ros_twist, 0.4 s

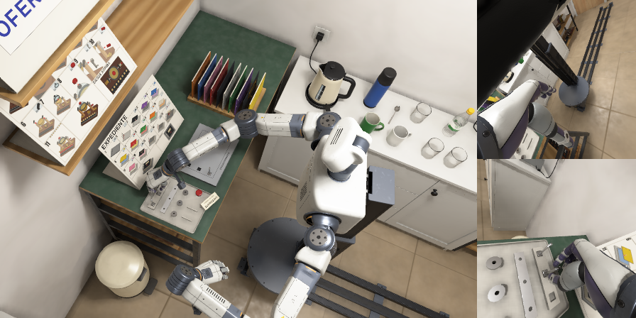R 703 14 60, 0 0 -100, 85 52 0, 6, tips 15 31 124, 16 62 125, 6 43 74, -10 41 66, -22 39 59. L 398 379 212, 0 0 -100, 82 57 0, 96, tips 15 12 123, 21 -106 124, 4 -106 125, -13 -107 122, -28 -104 102. Camera 398 645 1703, -1 -46 -89, -98 -17 10

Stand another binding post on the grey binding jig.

right_twist: {linear: {x: -0.002, y: 0.001, z: -0.052}, angular: {x: 0.00, y: 0.00, z: 0.00}}
right_gripper: {position: 0.006}
right_thumb: {thumb_x: 0.000, thumb_y: 0.000, thumb_z: 0.000}
right_index: {index_x: 0.000, index_y: 0.000, index_z: 0.000}
right_middle: {middle_x: 0.000, middle_y: 0.000, middle_z: 0.000}
right_ring: {ring_x: 0.000, ring_y: 0.000, ring_z: 0.000}
right_little: {little_x: 0.000, little_y: 0.000, little_z: 0.000}
left_twist: {linear: {x: 0.000, y: 0.000, z: 0.000}, angular: {x: 0.00, y: 0.00, z: 0.00}}
left_gripper: {position: 0.096}
left_thumb: {thumb_x: 0.000, thumb_y: 0.000, thumb_z: 0.000}
left_index: {index_x: 0.000, index_y: 0.000, index_z: 0.000}
left_middle: {middle_x: 0.000, middle_y: 0.000, middle_z: 0.000}
left_ring: {ring_x: 0.000, ring_y: 0.000, ring_z: 0.000}
left_little: {little_x: 0.000, little_y: 0.000, little_z: 0.000}
